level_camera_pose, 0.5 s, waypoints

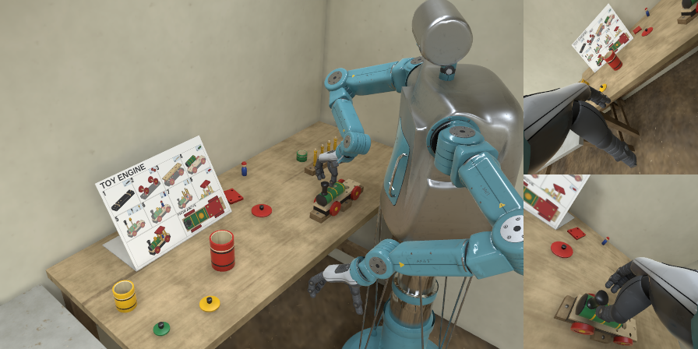R 214 942 1472, -3 100 4, -55 -4 84, 38, tips 15 20 124, 22 73 125, 4 73 125. L 176 916 886, -1 100 0, 84 1 -54, 96, tips 15 12 123, 21 -106 124, 4 -106 125. Base. Camera 1092, 0 53 85, 100 1 0
R554735618497600504445496584038t500500500i500500500m500500500 L544729471499600500584501446096t500500500i500500500m500500500 B500500500

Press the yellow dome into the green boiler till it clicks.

R553733618498600504445496584039 L544729471500600500584500446096
